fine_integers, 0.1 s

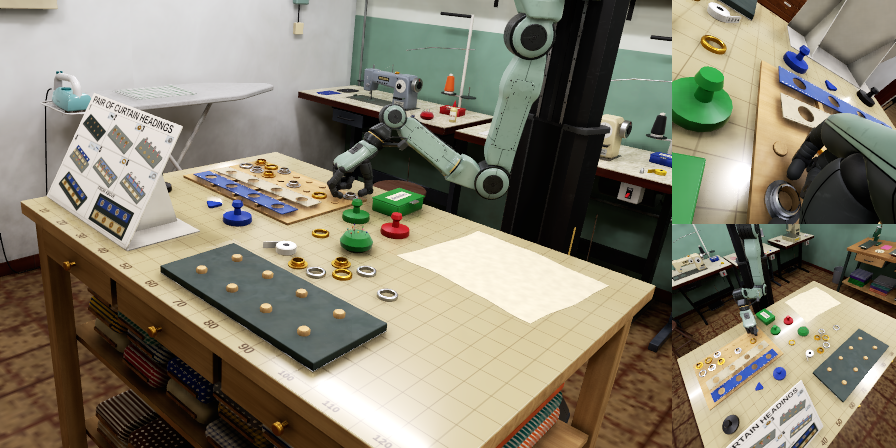R 486 -178 8, -1 0 -100, 99 -11 -1, 28, tips 22 24 129, 23 89 130, 8 52 89, -13 48 79. Base. Camera 1356 1239 595, -47 -80 -37, -87 48 7
48616,-17804,845,-23371,-20889,35,2784,2233,2366,12893,2251,8876,13038,809,5244,8904,-1318,4824,7936,0,0,0

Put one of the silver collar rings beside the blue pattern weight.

48512,-17820,544,-23406,-20897,26,2776,2229,2361,12892,2253,8879,13034,811,5243,8857,-1319,4823,7946,20,1,0
